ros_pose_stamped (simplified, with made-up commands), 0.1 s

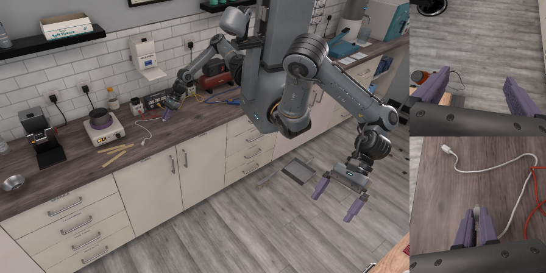R 424 -460 58, 57 23 -79, 38 -93 0, 12. L 121 582 387, 62 27 -74, 26 -96 -14, 94. Base. Camera 601 893 1047, -23 -72 -65, -95 32 -2
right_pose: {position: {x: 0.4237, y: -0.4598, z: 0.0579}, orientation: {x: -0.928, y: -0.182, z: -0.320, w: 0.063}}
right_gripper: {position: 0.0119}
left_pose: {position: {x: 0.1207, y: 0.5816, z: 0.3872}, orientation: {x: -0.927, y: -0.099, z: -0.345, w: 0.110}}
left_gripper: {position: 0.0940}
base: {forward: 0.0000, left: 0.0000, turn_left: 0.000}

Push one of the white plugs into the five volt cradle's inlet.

right_pose: {position: {x: 0.3906, y: -0.4967, z: 0.0559}, orientation: {x: -0.945, y: -0.026, z: -0.326, w: 0.009}}
right_gripper: {position: 0.0000}
base: {forward: 0.0001, left: -0.0002, turn_left: 0.000}
